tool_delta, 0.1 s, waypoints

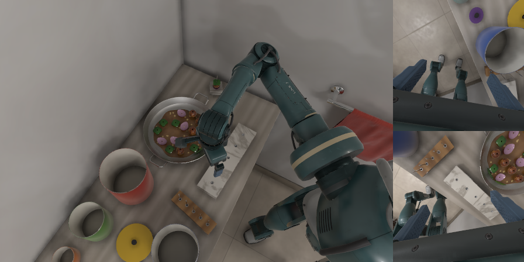R 44 787 316, 0 100 0, -38 0 93, 110. L 26 780 -70, 0 100 0, -38 0 92, 110. Base. Camera 1083, 0 89 46, 100 -1 0

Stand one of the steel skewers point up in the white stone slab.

R500499499 L500499501 B500484520
